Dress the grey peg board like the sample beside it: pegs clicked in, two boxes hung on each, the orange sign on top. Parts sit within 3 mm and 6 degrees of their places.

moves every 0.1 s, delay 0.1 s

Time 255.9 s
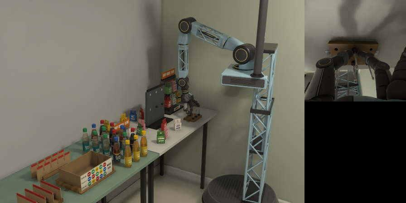C519 R577769971521598499552489585009t500483676i530625657m500515678r470625657e567586958

Rt500505500m500495500
Rt500505500m500495500
Rt500505500m500499500
Rt500503498i500499501m500494497r500499501
Rt500507497i500496504m500487494r500493506
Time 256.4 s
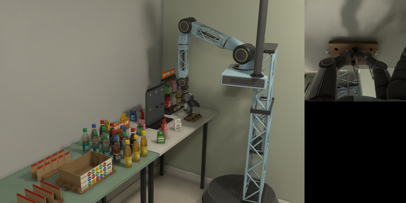C519 R577769971521598499552490585002t500487676i530625657m500512679r470625657e567586958

Rt500510495i500491507m500482491
Ri500491507m500483492r500492506
Rt500511495i500492506r500492506
R500497500i500492506r500492506
R500492499i500492505r500492505
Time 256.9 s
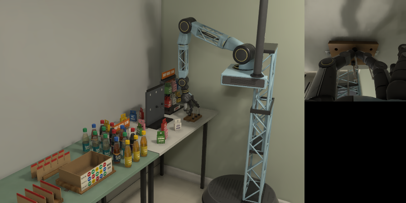C519 R577769971521598499552490585000t500487675i530613666m500510678r470613666e567586958

R498484497501500501500i500492505r500492505
R495479495502500503500i500492505r500492505
R489479489505500507500i500492505r500492505
R483483483507500511500i500493504r500492505
R478488477509500513500
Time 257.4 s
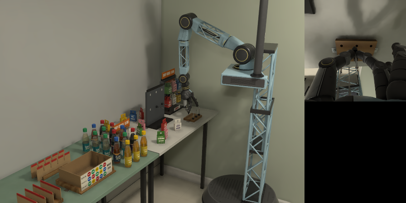C519 R572759966512599505553489584000t500487675i530601674m500510678r470601674e565576948

R476492475510500515500
R475494475510500516500
R475494475510500516500i500498501e475505438
R475494475511500515500e476509436
R475494474511500516500e478513436
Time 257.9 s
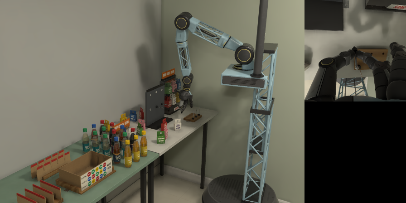C519 R558755954484596523556490582000t500487675i530598675m500510678r470598676e553576919

R475494476511500516500e481517438
R475495476511500516500e483520438
R475494475511500516500e487523441
R475495475511500516500e489526442
R475495475511500516500e492528443
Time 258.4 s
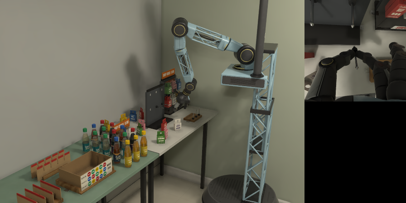C519 R544752941459582540559491580000t500487675i530597676m500510678r470598676e545585888

R475496475511500516500e494529444
R475496475511500516500e497531447
R474496475511500517500e499532450
R474496475510500517500e502534451
R474497475510500517500
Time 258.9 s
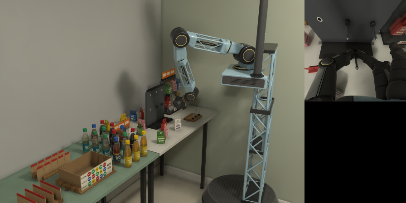C519 R529748928438558553561494579000t500488675i530597676m500510678r470598676e544600862

R474497475511500516500
R474497476511500516500
R474497477510500516500
R474497479509500515500e507532472
R475499487508500512500e505527480
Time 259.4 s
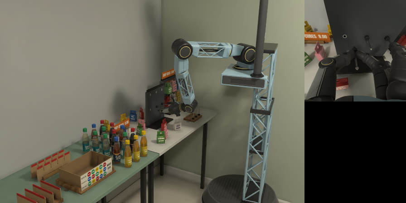C519 R515745916426528561563497578000t500488675i530597676m500510678r470598676e547615844

R476501495506500509500e502521490
R482502502t500508496i500499500m500486494r500500499e500514498
R488502504t500507497m500488495
R495501503t500506498i500499500m500489496r500499500
Rt500504499i500499500m500493498r500498501
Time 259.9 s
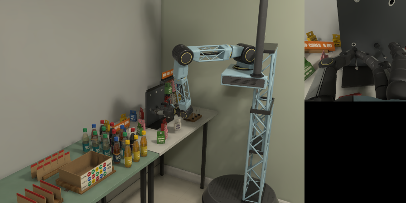C519 R506745916424519562563498577000t500487675i530596676m500510678r470597675e548621842

Ri500500499r500499500
R500500500t500505498i500502499r500501500
Rr500502499
R498500501500500501500
R497500502500499501500
R496500503
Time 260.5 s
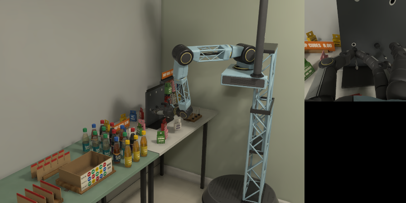C519 R506746916424518562563498578000t500487676i530598675m500511678r470598675e547622842

R496500503
R496500503
R496500503
R496500503
R496500503500500501500
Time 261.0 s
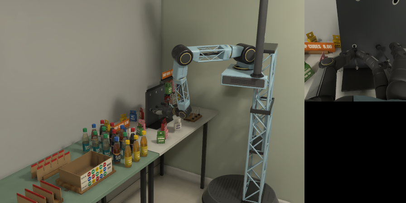C519 R504746917423518562562498578000t500487676i530598675m500511678r470598675e547622843

R496500503
R496500503
R495499503
R494499504m500491496
R494499504t500506498i500499500m500489496r500499500
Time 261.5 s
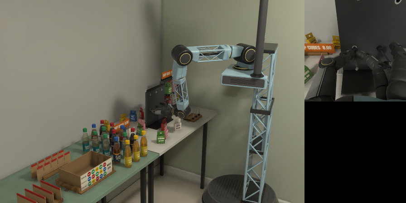C519 R502746919423518562562499578000t500487675i530598675m500511678r470598675e546622845

R494500504t500507497i500498501m500488495r500498501
R495500503t500508497m500486494
R494500503t500509496i500498501m500485493r500498501
R493499504t500510496m500483493
R492499504
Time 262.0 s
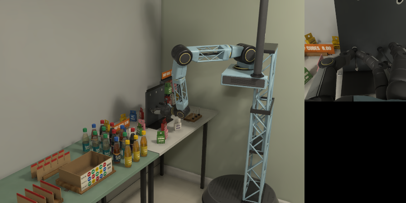C519 R501746919423518562562498578000t500488675i530596676m500511678r470596676e546622845

R491500505m500483493
R491500505
R490500506
R491500505500499500500
R490500506
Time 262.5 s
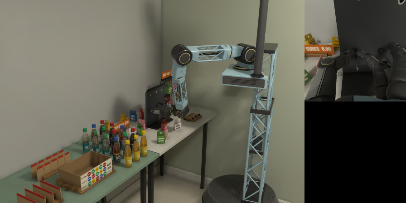C519 R500746920423518562563499578000t500488675i530595676m500511677r470595676e546622846

R489500507
R499501501500500500500
hold
R498501501
hold
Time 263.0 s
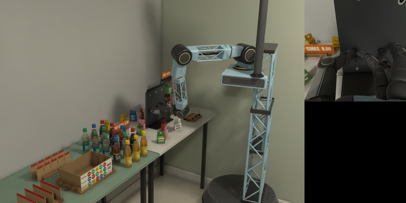C519 R500746920423518562562498578000t500488675i530595676m500510678r470595676e546622846

hold
hold
R500500500
R501499499
hold
Rt500507497m500488495r500499500
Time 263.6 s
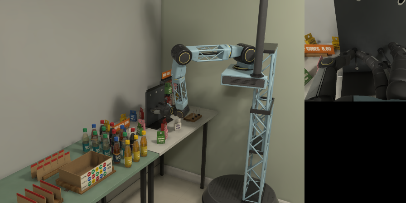C519 R500745920423518562562498578000t500488675i530595676m500510678r470595676e546622846

R496500503t500504499m500492497
R492500506i500501500r500501499
R492500506m500491497r500503499
Rt500505498m500489496r500502500
R495500503t500506497i500499500m500487495
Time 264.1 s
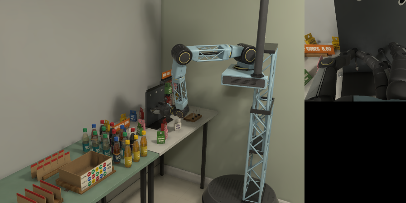C519 R500745920423518562562498578000t500488675i530596676m500511677r470597675e546622846

R497500502t500507497m500486495r500498501
R497500502t500508497m500484494
R497500502t500510496m500482493
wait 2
R497500502t500505498m500491496
R498500502t500500499m500499500
Rt500499500m500501500
R499499501t500499500
R504497498t500499500m500501500
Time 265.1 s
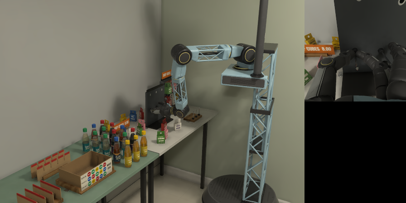C519 R500745920423518562562498578002t500487675i530595676m500512678r470595676e546621846

R510495495t500498500m500501500
R521493491500500499500t500494500i500502499m500505500r500502499e505492488
R529492490498501498500t500493500i500514492m500506500r500515492
R535493496496502494500t500494501i500520489r500517491
R537496506493503490500i500518489m500503500r500516490
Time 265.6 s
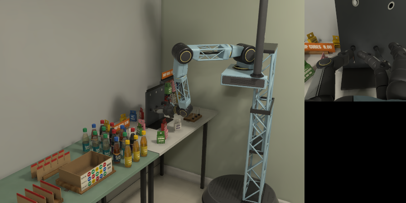C519 R509742916424521562563498578013t500481675i530602672m500517678r470603672e547616843

R538498515491504488500i500513491r500516489
R539500520490505486500i500511492r500513490
R538500521489506485500i500508493r500509493e498464529
R538500521489506485500i500505496r500503497
R538500521489505485500r500504497
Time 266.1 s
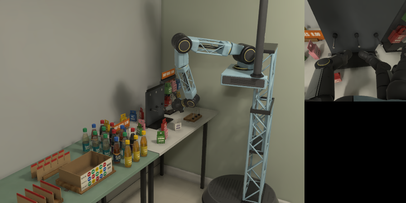C519 R530742924437548561568496573017t500479676i530623659m500519678r470622660e546598857

R538501522488505485500
R538501522488505485500r500502498
R538500522488505486500e503467549
R538500521487505486500e506469552
R537501522486505486500e509469557
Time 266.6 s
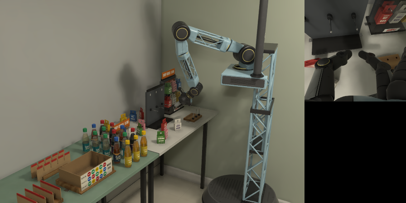C519 R551743935458574553573493568017t500479676i530624657m500519678r470625657e547582881

R537501523486505486500e512471560
R538501523487505486500e515473562
R538501522487505487500e518475563
R537502522486505487500e521478562
R534502523486505488500e522482557
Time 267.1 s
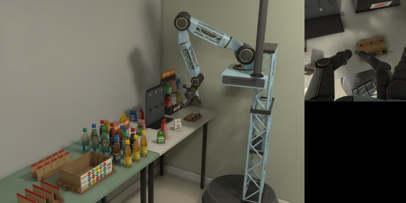C519 R572745946481591536577491563017t500479676i530624657m500519678r470625657e555570912

R530503523487505489500e524486557
R526506523488505489500
R522508525488504490500
R518510527488504491500
R517511528488504492500
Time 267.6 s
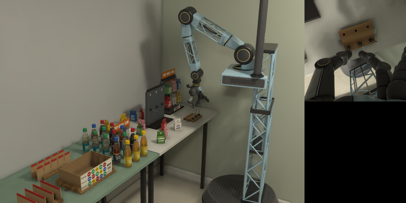C519 R587748957502599515580490559017t500479676i530624657m500519678r470625657e568566942

R516511528488504492500
R515513527488503492500
R514517527489503493500
R512523523491503494500
R508527515494502496500
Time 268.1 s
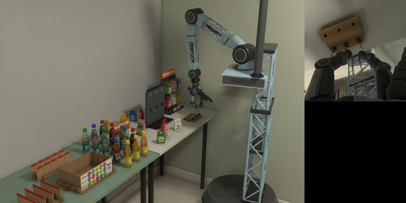C519 R596756971516599494583490555017t500479676i530624657m500519678r470625657e583574969

R504528506497501498500
R501524501
R500518500
R500511500
R500505500
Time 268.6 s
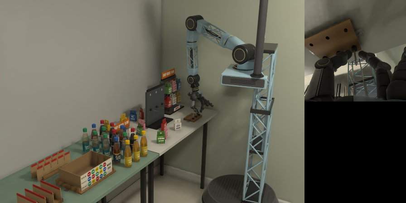C519 R597768974519598490583490555017t500479676i530624657m500519678r470625657e581585975

hold
hold
R499500500t500501500m500499500
R499501499t500505500m500496500
hold
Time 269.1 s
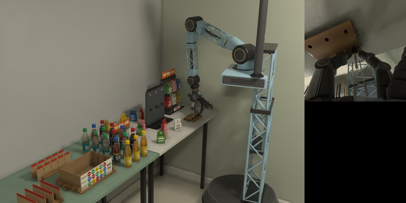C519 R597769974519598490583490555015t500480676i530624657m500518678r470625657e581586975

Rt500505500m500496500
Rt500505500m500495500
Rt500505500
Rt500505500m500495500
Rt500505500m500499500
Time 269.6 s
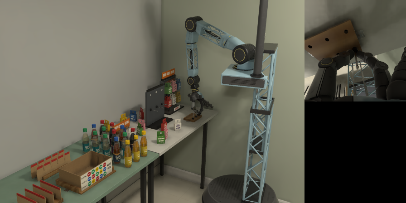C519 R597769974519598490583490555004t500486676i530624657m500513678r470625657e581586975

Rt500502499m500496498
Rt500505497i500496503m500489495r500495504
Rt500509495i500493506m500483492r500493506
Rt500510495i500493506m500483492r500493506
Rt500510495i500492506r500492506
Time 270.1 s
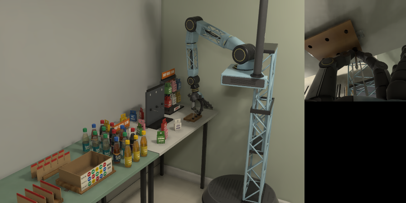C519 R597769974519598490583490555000t500488675i530619662m500511677r470619662e581586975

R500496500i500492506r500492506
R500491500t500510496i500492506r500492506
R498483499501500501500i500492505r500492505
R494477497503499502500i500492505r500492505
R488474494507497505500i500494504r500492504
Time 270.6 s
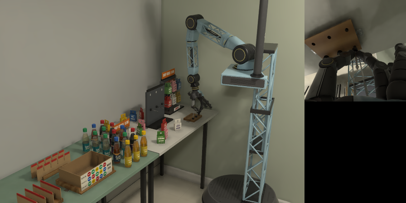C519 R596762974517598492583490555000t500488675i530606671m500511677r470606671e582579971

R483475491511496508500i500493504r500492504
R479477489513496509500i500495502r500493503
R476479488514496510500i500498501r500493503
R476481488515495511500i500498501
R477482488516495511500i500496502e468494441
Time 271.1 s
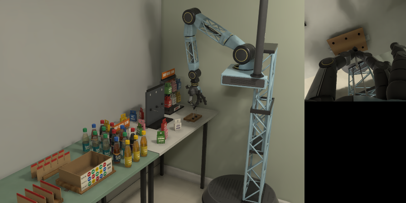C519 R584750969500599516580491559000t500488675i530601674m500511677r470596675e570568949

R476482488516495511500i500497501e470498440
R475481488515495512500e474501444
R476482488515495512500i500498501e478504450
R476482489514495513500e480507455
R476483488514495513500e482511458
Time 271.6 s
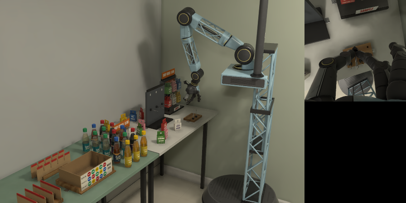C519 R571740963477589540576492564000t500488675i530596676m500511677r470595676e558568922

R476483489514495513500e483514461
R476483489514495513500e484517462
R476483489514495514500e484520464
R475483489514495515500e484523466
R476484489513495515500e484525469
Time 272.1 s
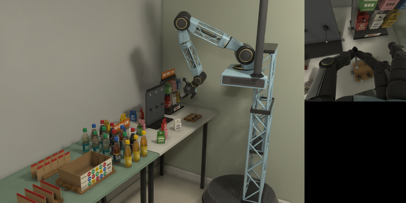C519 R557730957453568556572493569000t500488675i530595676m500511677r470595676e550575902

R476484489512495515500e486526471
R476484490512495515500
R475484490512495516500
R475485490512495516500
R475486490511495515500
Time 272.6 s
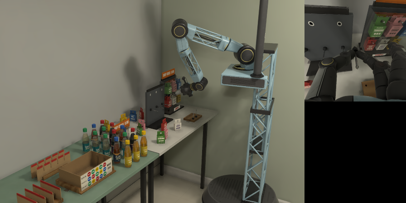C519 R543720952433540562567496575000t500488675i530595676m500511677r470595676e545587889

R475486492511496514500
R475490497509497512500e494525486
R477496502506497509500e495520492
R481500505503498505500
R487502506
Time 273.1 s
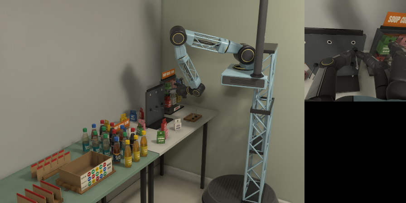C519 R531715950424519562563498578000t500488675i530595676m500511677r470595676e542596884

R494501504
hold
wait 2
R499500501
R497500502
R496500503
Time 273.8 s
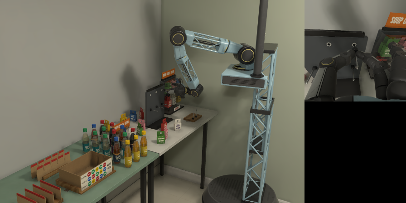C519 R529715952424519562563498578000t500488675i530595676m500511677r470595676e542596884

R496501503
R496501503
R496500503
R496499503
R496499503
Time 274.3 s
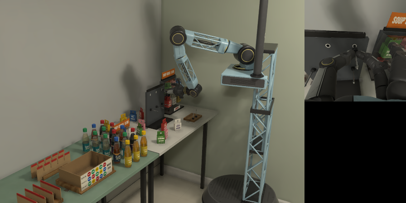C519 R526715953424519562563498578000t500488675i530595676m500511677r470595676e542596885

R495500504
R495500504
R495500503
R495500503
R495500504
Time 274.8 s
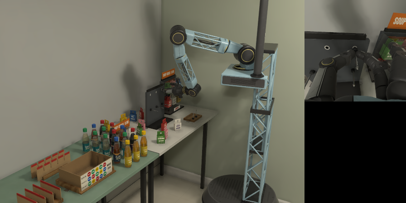C519 R525715954424519562563498578000t500488675i530595676m500511677r470595676e542595886

R495500503
R494500504
R494500504
R493500505
R492500505
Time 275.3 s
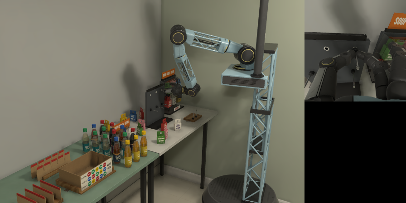C519 R524715955424519562563498578000t500489675i530595676m500512677r470595676e543595887

R491500506
R490500506
R492500506e500501499
R491500506
R490500506
